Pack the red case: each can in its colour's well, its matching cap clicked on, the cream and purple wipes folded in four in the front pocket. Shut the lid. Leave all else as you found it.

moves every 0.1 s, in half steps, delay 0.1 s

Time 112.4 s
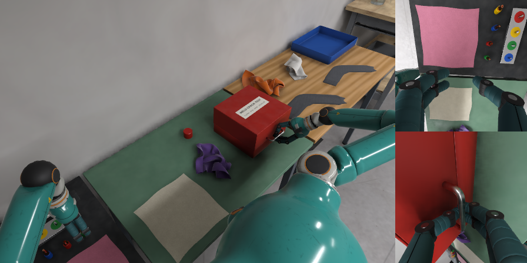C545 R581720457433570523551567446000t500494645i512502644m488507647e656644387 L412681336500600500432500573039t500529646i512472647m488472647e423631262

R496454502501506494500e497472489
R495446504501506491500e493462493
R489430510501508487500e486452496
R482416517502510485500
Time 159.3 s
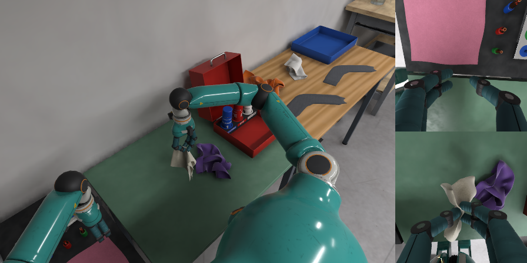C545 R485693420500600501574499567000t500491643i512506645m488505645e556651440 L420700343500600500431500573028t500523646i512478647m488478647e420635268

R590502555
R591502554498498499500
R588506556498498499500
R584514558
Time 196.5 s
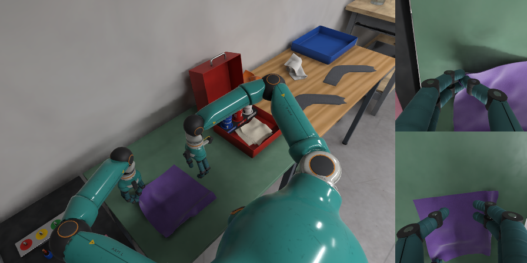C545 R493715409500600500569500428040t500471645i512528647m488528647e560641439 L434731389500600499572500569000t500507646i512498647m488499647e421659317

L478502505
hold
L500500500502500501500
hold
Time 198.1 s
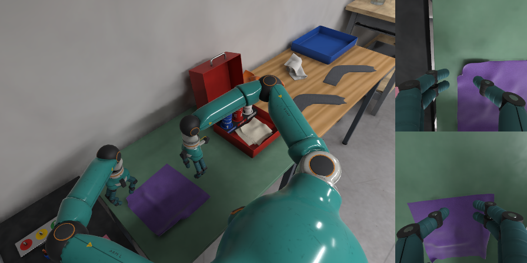C545 R489715410500600500570500429040t500471645i512528647m488528647e557642439 L426726389500600500570500572040t500529645i512472646m488472646e420657314

R487502502 L521480480498446499500
R486500503 L526484481500440500500
R487504502500498500500 L528490477500438500500
R490504501 L528492477500436500500
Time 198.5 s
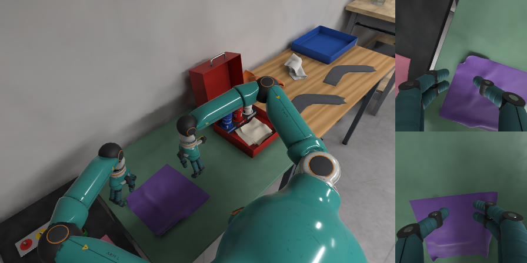C545 R486715410500600500571500429040t500471645i512528647m488528647e555643438 L430721385500600500537500593040t500529645i512472646m488472646e419653311

R490502501 L527492479498436499500
R490500501500498500500 L528490482498436499500
R490502501 L528490482500438500500
R493502500 L527492479500438500500e500480488
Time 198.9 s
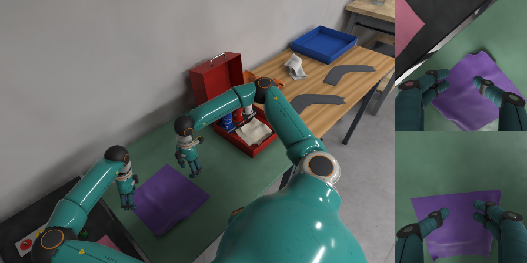C545 R484716410500600500572499431040t500471645i512528647m488528647e553644438 L436719380500600500490500599040t500529645i512472646m488472646e418650308

R493500500 L527494479500438500500e500482488
R494500501 L526494481500440500500
R494502501500498500500 L523498481498444499500
L518498485498458499500
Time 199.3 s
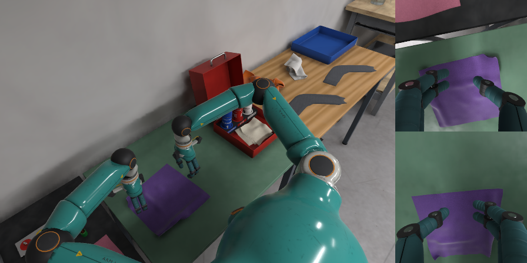C545 R483716410500600500572499431040t500471645i512528647m488528647e552644437 L442717375500600500446500584040t500529645i512472646m488472646e418647305

R496500500 L513500489500470500500
L508500495500484500500
L501500498
hold
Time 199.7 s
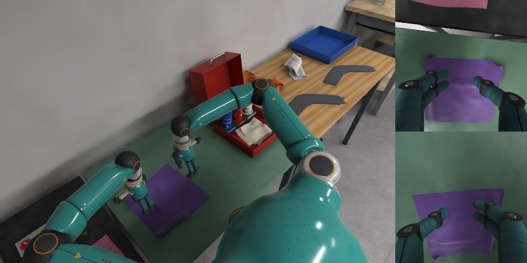C545 R482716410500600500573499431040t500471645i512528647m488528647e551644437 L445717373500600500427500569040t500529645i512472646m488472646e418646304

hold
R498518499 L503520499
R498538496500498500500 L507542500500498500500
R497556493498496499500 L509560501500496500500
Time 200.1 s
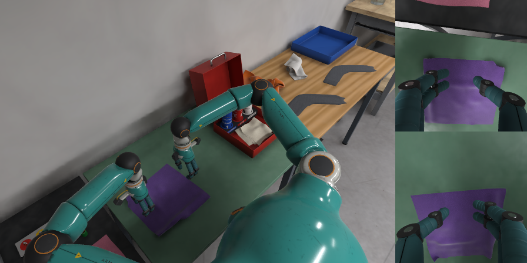C545 R482719410500600500573500432040t500471645i512528647m488528647e551645437 L446720373500600500427500568040t500529645i512472646m488472646e418647304

R495564492498496499500 L510566499498496499500
R496556495500496500500 L508558498498496499500
R497540498 L503544499
R501532498 L500532500e500510504
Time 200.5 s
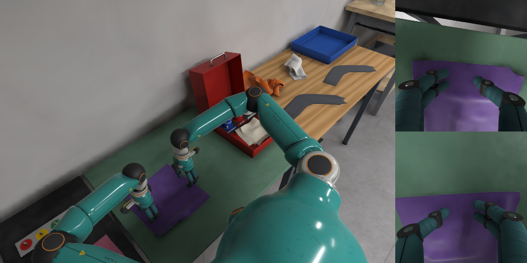C545 R480731409501600499575499434040t500471645i512528647m488528647e547652437 L448733373501600499425501566040t500529645i512472646m488472646e418654307

R501526498e494508499 L501526498
R500514500 L502514501
R500508500 L500508500
hold
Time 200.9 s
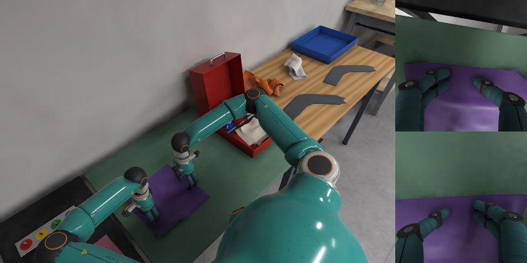C545 R480735409500600499575499434040t500471645i512528646m488528647e546654437 L448736373501600499425501566040t500529645i512472646m488472646e418656308

hold
Rt500504500i500496500m500495500 Lt500495500i500504500m500504500
R500510500 L500510500
Ri500496500m500495500
Rt500504500i500496500m500495500 Lt500495500i500504500m500504500
R502510501499500497500i500496500m500495500 Li500504501m500504501
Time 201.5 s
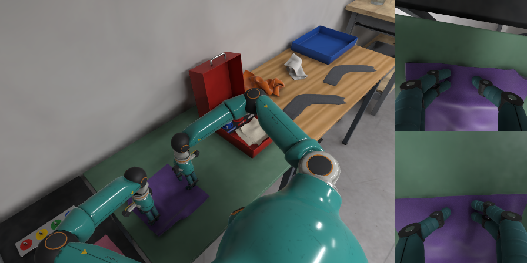C545 R480735408500600499575500434034t500474645i512525646m488524646e546654437 L448736373500600500425501566035t500527645i512475646m488475646e418656308

Rt500503501m500495500 Lt500495500
Rt500503501i500496501m500495500 Lt500495500i500504501m500504501
Rt500503501m500496500 L498510499498500499500t500495500i500504500m500505500
R504510500497500498500t500504500i500496500m500495500 Lt500495500i500505500m500505500
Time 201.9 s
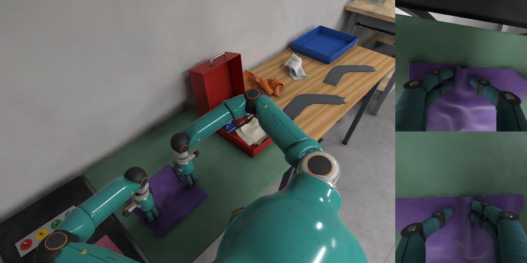C545 R480735409500600500575500434026t500477645i512521646m488519646e546654437 L448736373501600499425501566027t500523646i512479646m488479646e418656308

Rt500504500i500495500m500495500 L498510499498500499500t500495500i500505500m500505500
Rt500504500m500495500 Lt500495500m500504500
R503510499t500504500i500496500m500495500 Lt500495500i500504500m500504500
Rt500503501i500496501m500495500 Lt500495500i500504500m500505500
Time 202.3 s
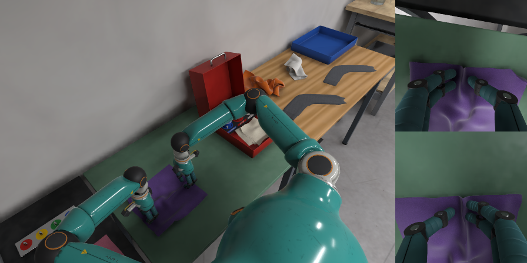C545 R480735409500600499575499434015t500482645i512516646m488513646e546654437 L448736373501600500425501566018t500519646i512484646m488485646e418656308

Rt500503501i500496501m500495500 Lt500494499i500504500
R503510499499500497500t500503501i500496501m500495500 Li500504500m500505500
Rt500504501i500496500m500495500 L500510496497500498500t500494499i500504500m500505500
Rt500504500i500495500m500495500 Lt500496500
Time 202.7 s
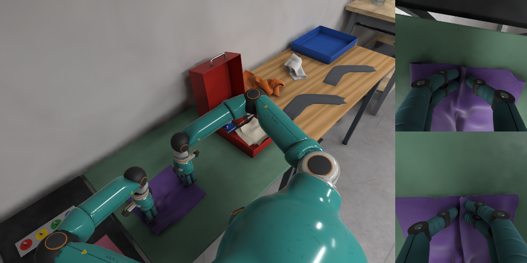C545 R480735408501600499575499434007t500486645i512511646m488508647e546654437 L448736373501600500425501566009t500515645i512489646m488489646e418656308

Rt500499500i500495500m500495500 L499510497t500496501i500503501m500504501
Ri500495500m500494499 Lt500496501i500503501m500504501
Rt500499500i500494500m500494499 Lt500496500i500504500m500504500
Lt500494500i500505500m500506500
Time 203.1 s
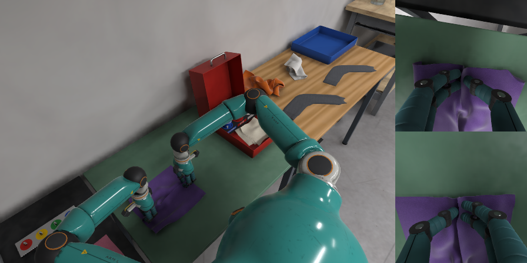C545 R480735408501600499575498434004t500486645i512508647m488505647e546654437 L448736373501600499425501566002t500512646i512492647m488494647e418656308

Rt500503499i500497499m500496498 Lt500493499i500506499
Rt500510496i500493496m500492496 Lt500498499i500506500m500501499
Rt500515494i500489495m500488494 Lt500495498i500503499m500504498
Rt500516494i500488495m500487494 Lt500489496i500507497m500508497
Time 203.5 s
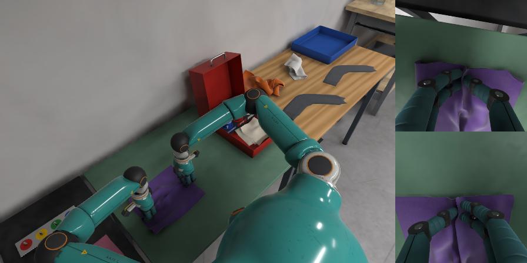C545 R480735408501600499575498434002t500486645i512506646m488504647e546654437 L448736373501600499425501566000t500512647i512494648m488495648e418656308

Ri500489495 Lt500483493i500510495m500512495
Rt500515494 Lt500480491i500513494m500515493
hold
hold
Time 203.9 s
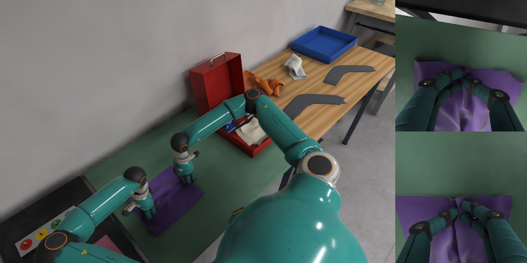C545 R480735408501600499575498434000t500487645i512505646m488503647e546654437 L448736373501600499425501566000t500511647i512495647m488496647e418656308

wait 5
R501492503 L502492497
R501470503 L502468497498500499500
R501444503502500501500 L500440500502500501500
R502432501 L501428498
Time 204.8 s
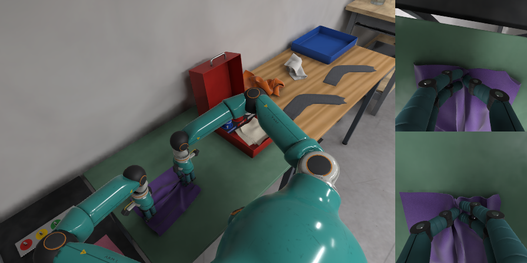C545 R480732409502600499575498434000t500489645i512504646m488502646e547653437 L448733373501600499425502566000t500510646i512495647m488496647e418654307

R502440501502500501500 L499436497
R500456500 L498454499500500500500
R500478500500500500500 L498476499
L500492500
